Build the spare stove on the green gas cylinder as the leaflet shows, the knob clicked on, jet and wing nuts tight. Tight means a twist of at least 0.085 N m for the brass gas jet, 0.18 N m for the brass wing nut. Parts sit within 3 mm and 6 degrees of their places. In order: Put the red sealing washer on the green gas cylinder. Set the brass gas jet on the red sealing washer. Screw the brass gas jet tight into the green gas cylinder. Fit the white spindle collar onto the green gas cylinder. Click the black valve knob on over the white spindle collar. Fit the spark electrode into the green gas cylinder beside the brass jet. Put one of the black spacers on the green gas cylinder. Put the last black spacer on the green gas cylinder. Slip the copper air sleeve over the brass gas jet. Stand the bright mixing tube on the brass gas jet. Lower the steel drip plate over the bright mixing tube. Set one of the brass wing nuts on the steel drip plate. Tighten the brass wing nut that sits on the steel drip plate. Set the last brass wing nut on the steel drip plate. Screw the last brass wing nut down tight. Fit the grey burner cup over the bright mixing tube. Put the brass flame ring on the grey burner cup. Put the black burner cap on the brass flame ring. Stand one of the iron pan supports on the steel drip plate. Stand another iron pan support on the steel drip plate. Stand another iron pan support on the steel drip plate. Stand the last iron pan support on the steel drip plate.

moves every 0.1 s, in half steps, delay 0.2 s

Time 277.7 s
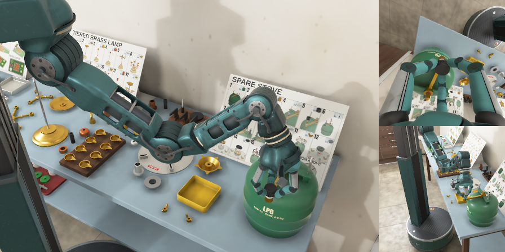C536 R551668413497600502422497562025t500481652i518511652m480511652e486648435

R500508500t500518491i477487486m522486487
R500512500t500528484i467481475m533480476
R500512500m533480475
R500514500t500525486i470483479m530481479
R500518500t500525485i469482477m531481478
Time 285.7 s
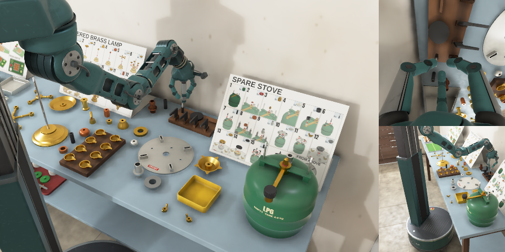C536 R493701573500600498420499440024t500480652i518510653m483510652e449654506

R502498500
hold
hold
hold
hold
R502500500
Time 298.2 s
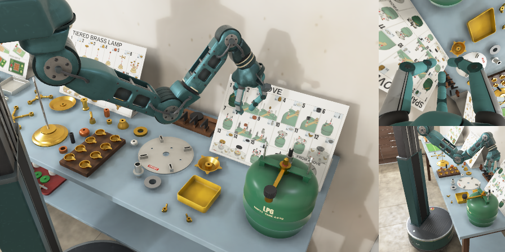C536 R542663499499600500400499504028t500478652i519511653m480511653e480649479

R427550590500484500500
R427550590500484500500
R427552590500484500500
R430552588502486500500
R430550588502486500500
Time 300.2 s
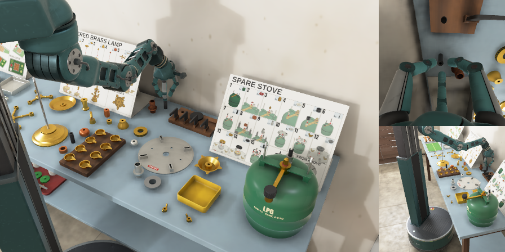C536 R474709589500600500414500449028t500478652i519511653m480511653e440645517

R502500498500500500500
hold
hold
R500498500
hold
R500504500
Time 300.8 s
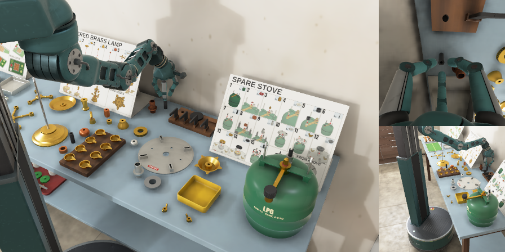C536 R474709589500600500414500448028t500478652i519511653m480511653e440645517

R500512502
R499520504
R500528502
R500530500
R500528500
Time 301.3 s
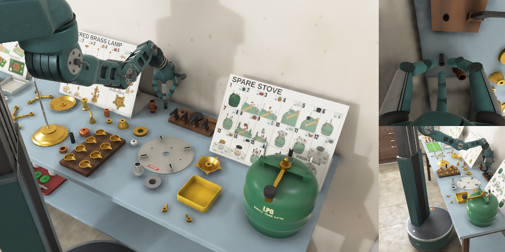C536 R474712590500600500414500449028t500478652i519511653m480511653e440644518

R500520500
hold
R500502500
hold
hold
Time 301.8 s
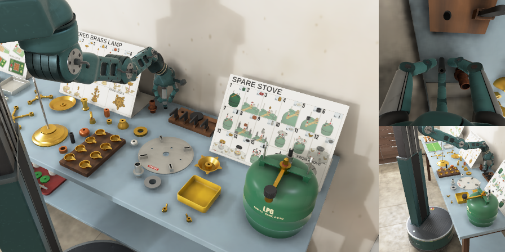C536 R474718590500600500414500448028t500478652i519511653m480511653e441641520

Rt500505500i495497500m505497500
R500500500
Rt500505500i495497500m505497500
Rt500505500i495497499m506497499
Rt500505500i495497499m505497499
Rt500505500i495497500m505497500
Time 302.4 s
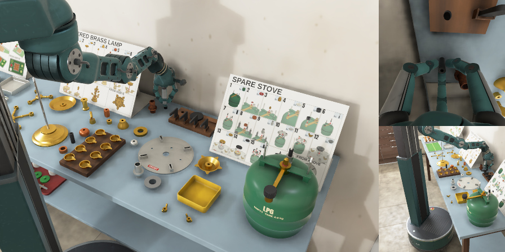C536 R474718590500600500414500449017t500483652i515508653m485509653e441640520

Rt500502499i497498499m503498499
Rt500504497i493496496m507496496
Rt500506496i491495494m509495494
hold
R500496500
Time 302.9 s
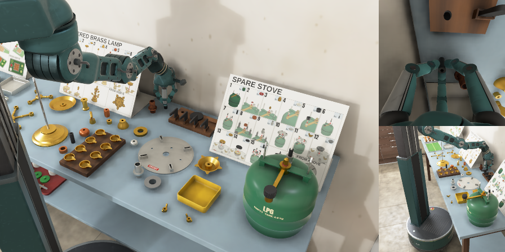C536 R474718590500600500414500448011t500486652i512507653m488507653e441640520

R500488500
R503482496500502500500i493496496
R503478492500506500500
R511470483500510498500
R521462469500514498500
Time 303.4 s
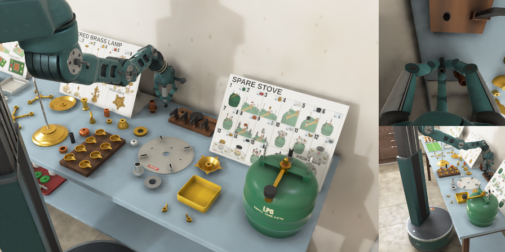C536 R474715589500600500414500450011t500486652i512507652m488507652e440642519

R532452452502516500500
R540444439502518502500
R548440428500518500500
R553436421498518500500
R556438416498520500500
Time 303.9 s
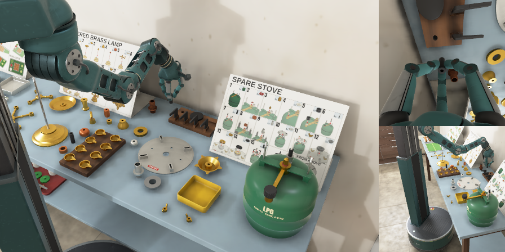C536 R482702578500600502407501463011t500486652i512507652m488507652e441653510

R558440412498520502500
R561444410498518502500
R561446410498518500500
R561448408498518500500
R561452406498518502500
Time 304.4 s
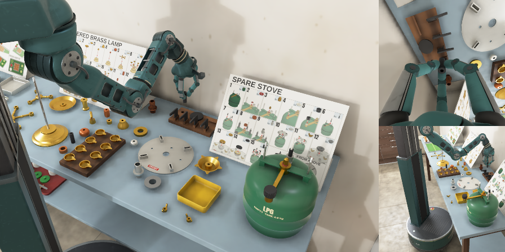C536 R497686554501600502402501479011t500486652i512507652m488507652e448659500

R561454406498516502500
R559456404498516500500
R559458404498516500500
R558460402498516502500
R558462402498516500500
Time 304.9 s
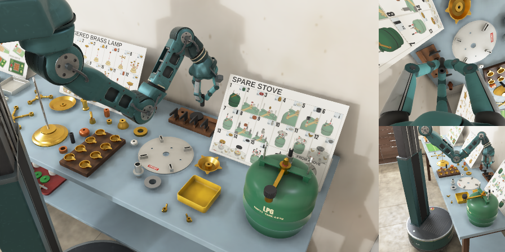C536 R513673528500600501400500495011t500486652i512507652m488507652e459659492

R556462401498516500500
R554464401498516500500
R554464399498516500500
R554466397498516500500
R552466397500516500500
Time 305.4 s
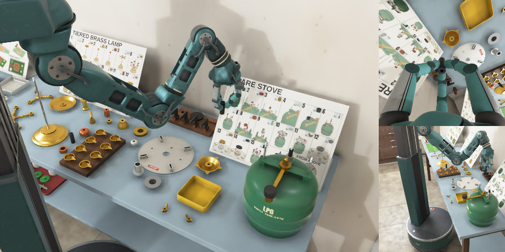C536 R529663501500600500401500511011t500486652i512507652m488507652e472656482

R551468397500516500500
R551468397498516500500
R548470400498516500500
R543472405500516500500
R537476417500514498500
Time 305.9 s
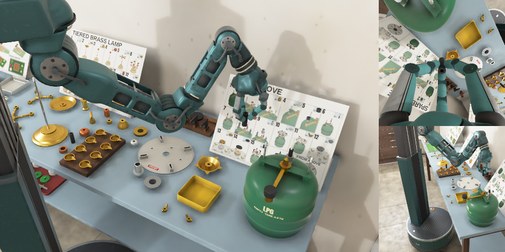C536 R543654472500600500403500526011t500486652i512507652m488507652e485649468

R533480428500512498500
R527484442498512500500
R521490455498512500500
R513494472500508500500
R506498487500504498500
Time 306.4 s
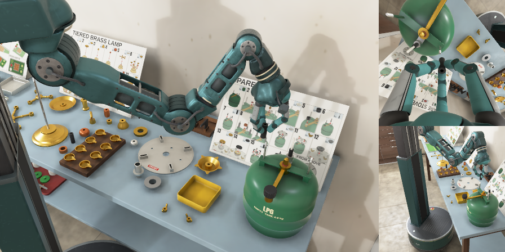C536 R552649452500600500407500538011t500486652i512507652m488507652e492641456

hold
Ri493495496m507495496
hold
hold
hold
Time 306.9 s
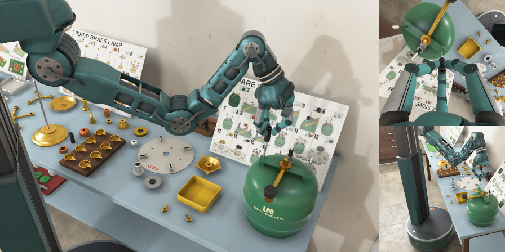C536 R553648450500600500408500540011t500486652i512507652m488507652e493640454

hold
R500504502500500502500i493494496
R500510502
R500514500
R500516500i493494496
R500512500i493494496
Ri493494496
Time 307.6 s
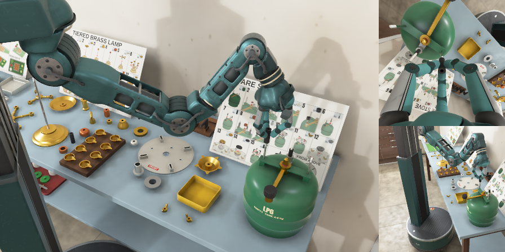C536 R553651450500600500408500540011t500486652i512507652m488507652e492641454

Ri493494496
Ri493494496
R500502500i493494496
R500518500i493494496
R500538500i493494496m507495496
R500550500i493494496
R500554500i493494496m507495496
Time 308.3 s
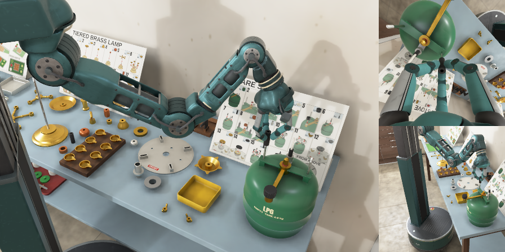C536 R553653450500600500408500540011t500486652i512507652m488507652e491643454

R498544500i493494496m507495496
R498530500i493494496m507495496
R500514500i493494496m507495496
Ri493494496m507495496
Ri493494496m507495496
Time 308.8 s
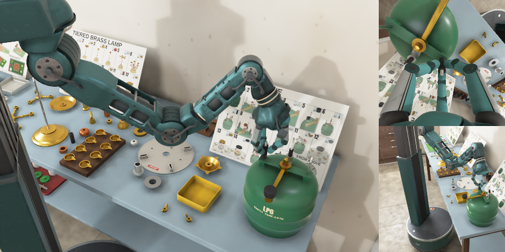C536 R553665450500600500408500540011t500486652i512507652m488507652e486649454

Ri493494496m507495496
Ri493494496m507495496
Ri493494496m507495496
Rt500504498i495495497m505496497
Rt500501499i498498499m502499499
Rt500499500i501500500m499500500
Rt500499500i501501500
Rt500498500i502501500m498501500
Rt500498500i502501500m498501500
Rt500494500i505503500m495503500
Ri505503500m495503500
hold
Rt500498500
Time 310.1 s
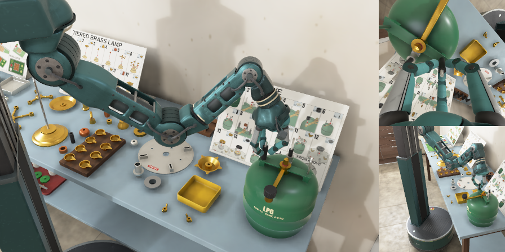C536 R553666450500600500408500540018t500482652i515509652m485509652e486650454

R500498500
R500488500
R500476500
R500472500
R500470500
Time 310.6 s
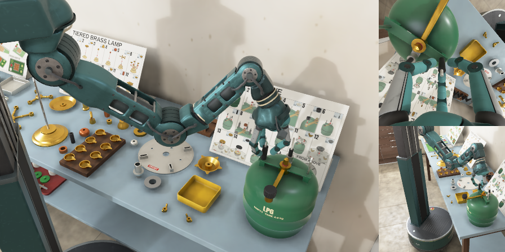C536 R553665450500600500408500540027t500478652i519511652m481511652e487649454

R500466500
R497464504500498500500
R484468522501490494500
R469478544502480490500
R450502563500476490500
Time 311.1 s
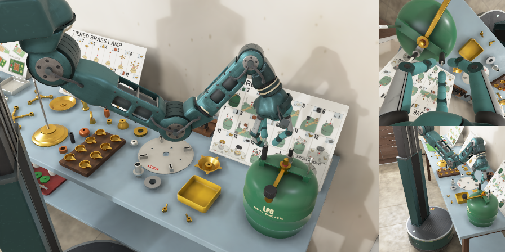C536 R553656450500600500408500540027t500478652i519511652m481511652e490645454

R433524577499474492500
R419538578501476496500
R413546576500476498500
R408548571500478500500
R406548568502478500500
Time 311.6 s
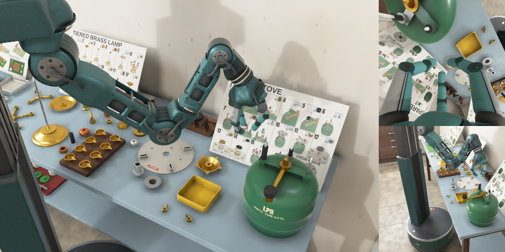C536 R538658467508600501402508519027t500478652i519511652m481511652e479656462

R403548566502478502500
R399548561499478504500
R398548557499478504500
R396546555501478504500
R395544550501478504500
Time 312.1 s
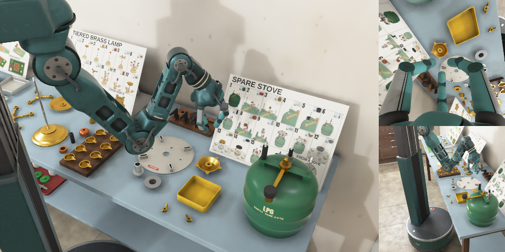C536 R512671486508600503400508498027t500478652i519511652m481511652e457671468

R393542548499478504500
R391542548499478504500
R390540546499478506500
R388538543499478506500
R388538541497478506500
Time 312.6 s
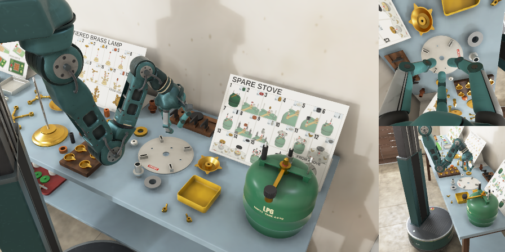C536 R483683500506600503403506477027t500478652i519511652m481511652e434679465

R387538539497476506500
R387536539499476504500
R385534539499476504500
R383532538497476504500
R383532536497474504500
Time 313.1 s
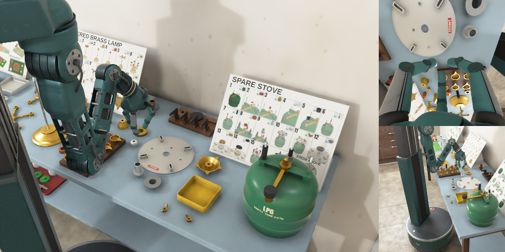C536 R452693511502600502410503457027t500478652i519511652m481511652e421681456

R381530536497474504500
R381528534499474504500
R381528534500472502500
R388526533500470502500
R394522532501472504500
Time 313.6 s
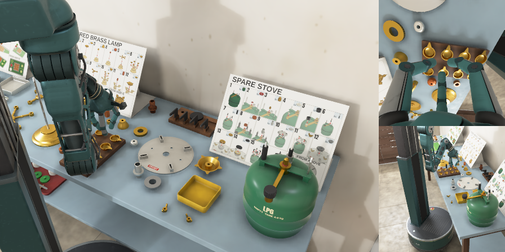C536 R420702520501600500423501436027t500478652i519511652m481511652e418681456

R408520530501472504500
R423516526500474502500
R440512523500476502500
R457510518500478502500
R476506508500486502500
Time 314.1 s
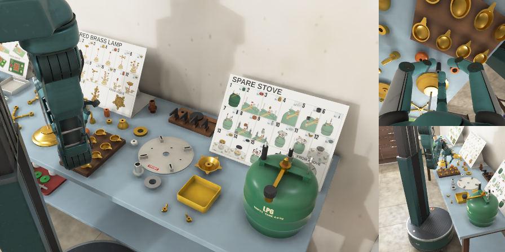C536 R393708528501600500443500418027t500478652i519511652m481511652e412680463

hold
hold
hold
hold
R498502502502484500500
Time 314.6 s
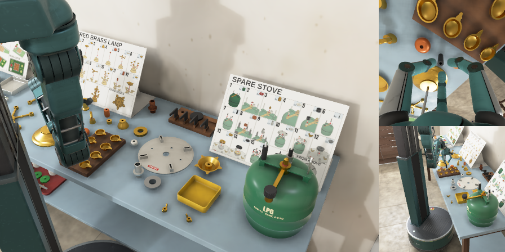C536 R387709530500600499452499412027t500478652i519511652m481511652e410680465

R495504503502468500500
R498506502500462500500
R498506502500462500500
R498508502502462500500
R498510502502466502500
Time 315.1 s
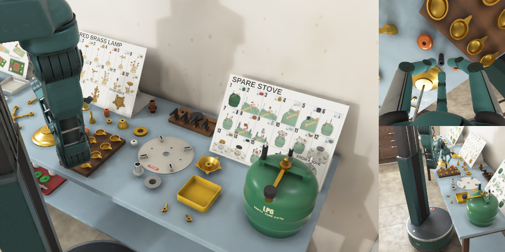C536 R386710530500600500469500405027t500478652i519511652m481511652e412680463

R498518502500478502500
R500526500
R502530498
R500526500
R500516500
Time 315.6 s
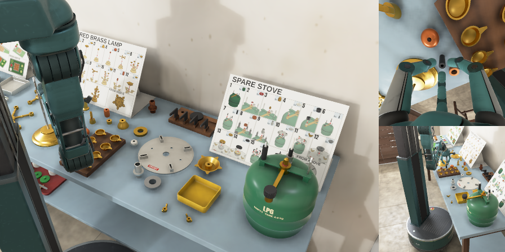C536 R386714531500600500493500400027t500478652i519511652m481511652e414681459

hold
R500500500
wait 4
R500500502
hold
hold
hold
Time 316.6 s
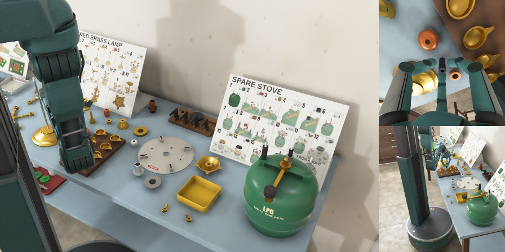C536 R386718531500600500493500400027t500478652i519511652m481511652e415681458

Rt500504500i496498500m504498500
hold
Rt500504500i496498500m504498500
Rt500504500i496497500m504497500
Rt500504500i496498500m504497500
Rt500504500i496497500m504497500
Rt500504500i495497500m505497500
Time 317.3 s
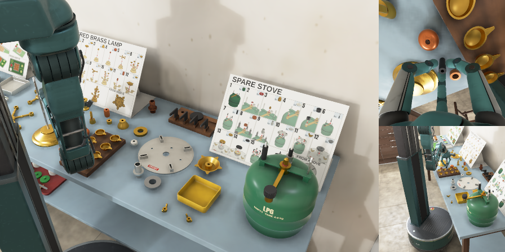C536 R386718531500600500493500400018t500483652i515509652m485509653e415681458

Rt500501500i498499499m502499499
Rt500503498i494497496m506496496
R500500500t500506497i491495494m510495494
R500496500t500506497m509495495
R500488500
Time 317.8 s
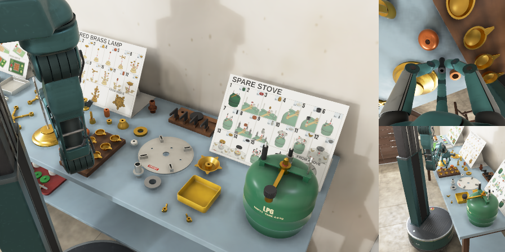C536 R386718531500600500493500400012t500485653i513507653m488507653e415681458

R500478500502504500500
R504470499502510500500
R518464501504520503500
R538458504506532503500
R564456504506542503500
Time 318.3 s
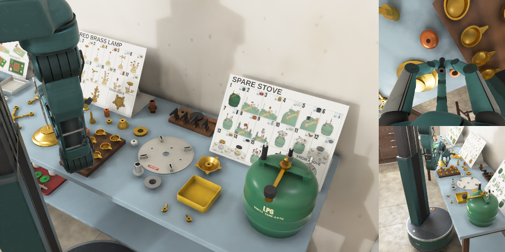C536 R386714531499600501489501401011t500486652i512507652m488507652e415681459

R590458504506546501500
R609464503506546501500
R617468500504544501500
R622472495500542498500
R623474491498540498500
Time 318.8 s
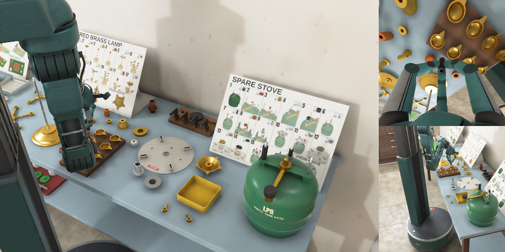C536 R406702532498600508453506412011t500486652i512507652m488507652e417681459

R621476488498538498500
R624476485496536497500
R623476479496536497500
R621474474494536499500
R620474470494534499500i493495496
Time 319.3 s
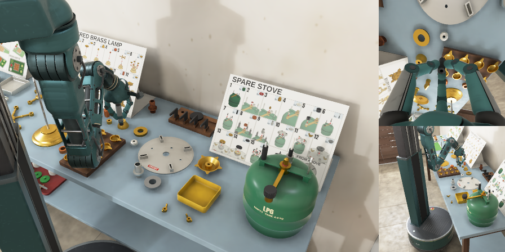C536 R439695529501600507424505435011t500486652i512507652m488507652e421680463

R619472466494532501500
R618470460494530501500
R616468455494530501500
R613466451494530501500
R611464449496528499500
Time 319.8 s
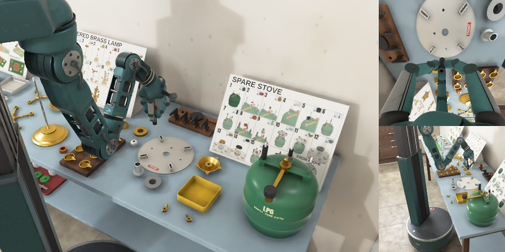C536 R471688520500600503407501462011t500486652i512507652m488507652e432678472

R608462444498526498500
R605462439498526498500
R601460435500526498500
R598458432500524498500
R596458430498522498500
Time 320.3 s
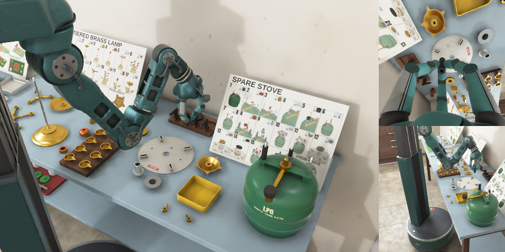C536 R501678505500600500401500488011t500486652i512507652m488507652e451671476

R594456430498520498500
R592456427500520500500
R589454423500520500500
R587454420498518498500
R585454420498518498500
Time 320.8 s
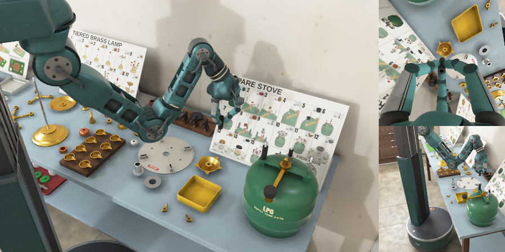C536 R527666486500600501400500509011t500486652i512507652m488507652e472660472

R584456418500516498500
R584456418500516498500
R584458418498516498500
R582460416498514498500
R580464417500512498500
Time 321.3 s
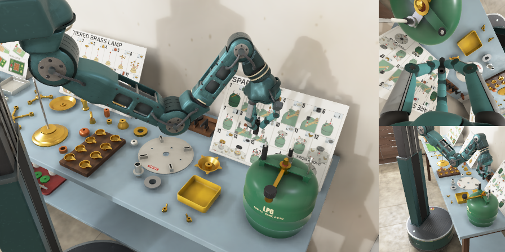C536 R551654464500600501403499526011t500486652i512507652m488507652e489644461

R575472423500512498500t500506497i494495497m507494496
R567482432500510498500
R562492441498508498500
R551504455499508496500
R537518469
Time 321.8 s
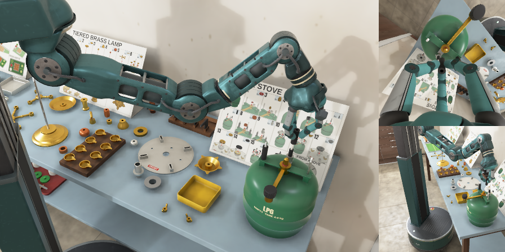C536 R572646442499600501407499537011t500486652i512507652m488507652e501624449

R523520485500502498500
R511510496
Ri493495496m508494495
R500500502498500498500i493495496m508494495
Ri493495496m508494495
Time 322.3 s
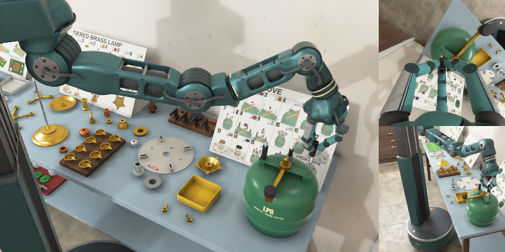C536 R581648434500600501409499541011t500486652i512507652m488507652e503614445

Ri493495496m507495496
hold
hold
R502504500
R502510498500500502500
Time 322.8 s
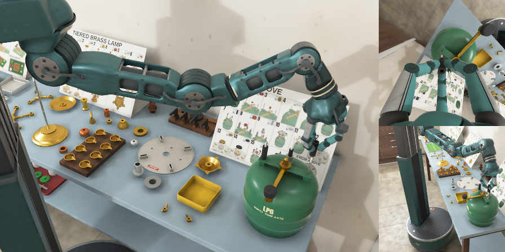C536 R581648434501600500409501541011t500486652i512507652m488507652e503615445

R500514498
R500516500
R500512500
hold
hold
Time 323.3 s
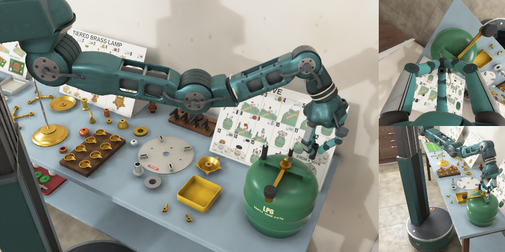C536 R581651434500600500409500541011t500486652i512507652m488507652e503616445

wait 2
R500520500
R500542500
R500554500
R500552500
R500542500
